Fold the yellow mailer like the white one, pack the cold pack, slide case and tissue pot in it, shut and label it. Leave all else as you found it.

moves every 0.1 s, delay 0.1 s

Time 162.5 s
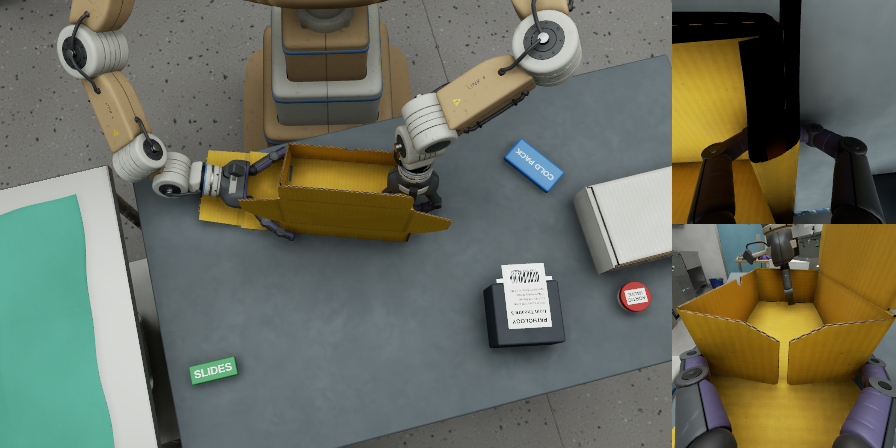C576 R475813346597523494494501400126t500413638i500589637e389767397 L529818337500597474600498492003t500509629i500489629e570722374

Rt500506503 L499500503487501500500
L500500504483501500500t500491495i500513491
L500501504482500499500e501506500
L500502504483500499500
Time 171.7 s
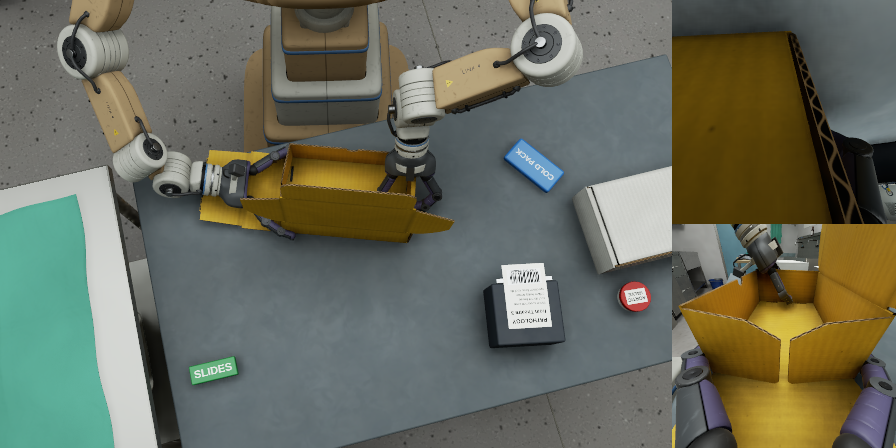C576 R475813346597523494493501400126t500414639i500588637e389767397 L528817338502584445600493494005t500513629i500492628e572725375

Rt500506503i500490505
Ri500489506
hold
Rt500507504i500488506 L502507504
L501509503496501499500
L500510502495500497500
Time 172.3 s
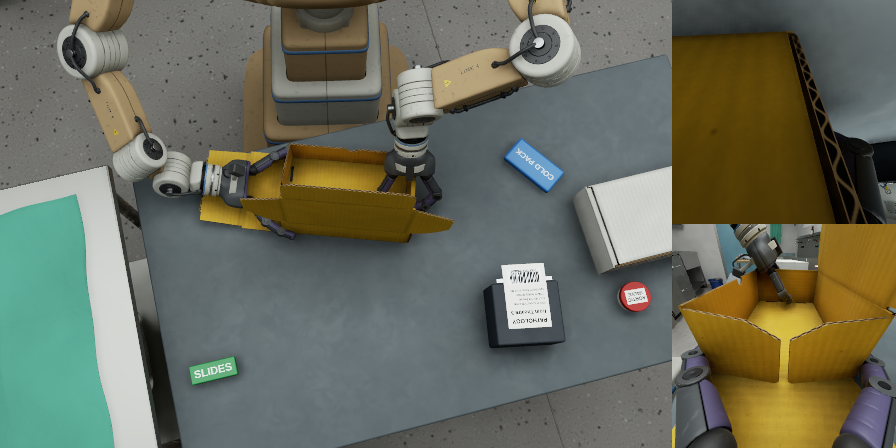C576 R475813346597523494493501400126t500414639i500587638e389767397 L528817338503583445600493495005t500513628i500492627e570726374

Rt500506503i500490505 L500510501495499496500
Rt500505503i500491505 L500510501496498496500
Rt500504502i500492504 L500509501497498496500
Ri500493504 L499507502497497496500
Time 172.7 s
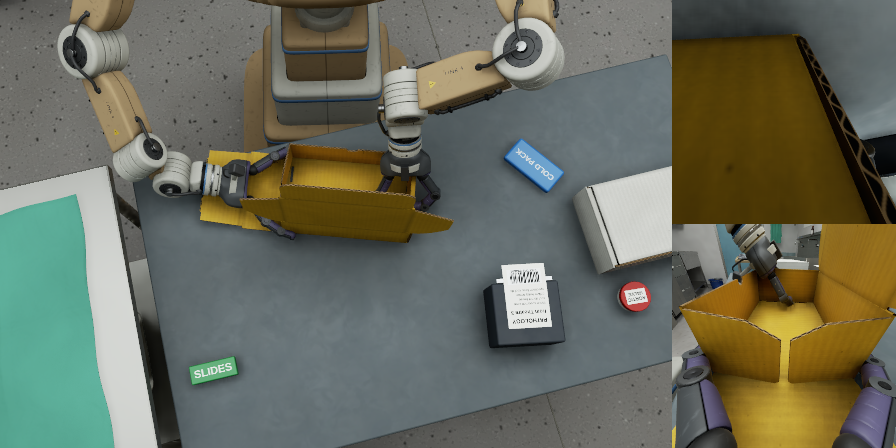C576 R475813346597523494493501400126t500414639i500587637e389767397 L528818337510581442599486497005t500514628i500492625e565728374

Rt500504502 L499507502497497496500
L498508502498497495500
Rt500505503i500490505
Rt500506503i500489506
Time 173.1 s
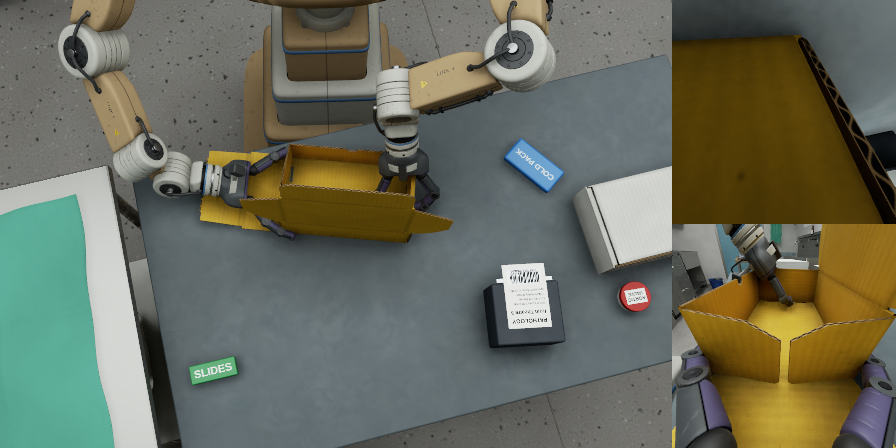C576 R475813346597524494493501400126t500414639i500588637e389767397 L528818337513580442599483499006t500514628i500491626e562729374

L499508501
hold
L499508501499497496500
Rt500506503i500489506 L500506502504498500500
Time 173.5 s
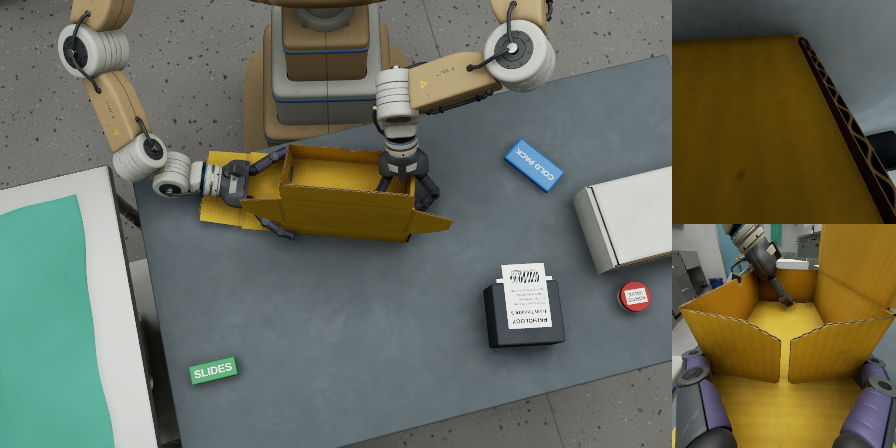C576 R475813346597524494493501400126t500415639i500588637e389767397 L528818337513580442599484499005t500514628i500492626e562729374

L500503503510501504500
L501501504513502507500
L501499504513503510500
L500499504507502509500
